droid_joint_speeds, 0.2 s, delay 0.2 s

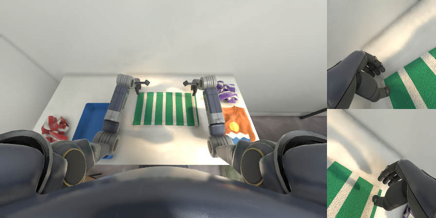R joints 18 24 -23 82 4 -69 9, 571 -212 38, -4 0 -100, 100 -6 -4, 36, tips 15 21 125, 21 72 126, 4 73 125, -12 73 121, -27 75 109. L joints 18 26 -30 80 5 -69 14, 578 175 39, -4 0 -100, -100 -1 4, 36, tips 15 -21 125, 21 -72 125, 4 -72 125, -13 -73 122, -27 -74 109. Torso joints 623. Base. Head 0 62. Camera 98 0 665, 47 0 -88, 0 -100 0

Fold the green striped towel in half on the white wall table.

[0.00, -0.04, 0.00, -0.03, -0.01, 0.06, -0.01, 0.62, 0.000, 0.000, 0.000, 0.000, 0.000, 0.000, 0.000, 0.000, 0.000, 0.000, 0.000, 0.000, 0.000, 0.000, 0.000, 0.00, -0.04, 0.00, -0.04, -0.02, 0.08, 0.00, 0.63, 0.000, 0.000, 0.000, 0.000, 0.000, 0.000, 0.000, 0.000, 0.000, 0.000, 0.000, 0.000, 0.000, 0.000, 0.000, 0.000, 0.000, 0.000, 0.00, 0.00, 0.00]
